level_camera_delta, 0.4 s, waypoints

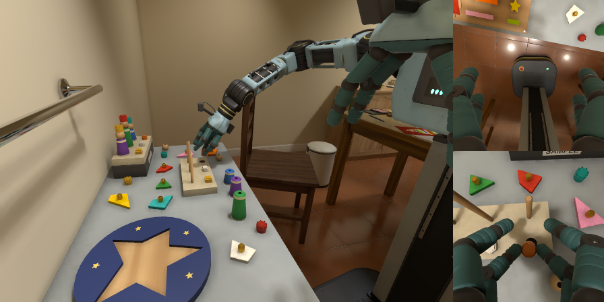R -82 288 707, -58 81 -10, -17 0 99, 34, tips 19 -25 131, 19 26 131, -19 17 133, -19 -16 133. L 188 72 238, 0 100 0, -39 0 92, 112, tips 19 66 131, 19 -66 131, -19 -66 131, -19 66 131. Base. Camera 368, 1 39 92, 100 -2 0

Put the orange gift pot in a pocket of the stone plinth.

R493518503500503502501t500500500i500500500m500496499r500504499 L500499501500500500500 B500500500
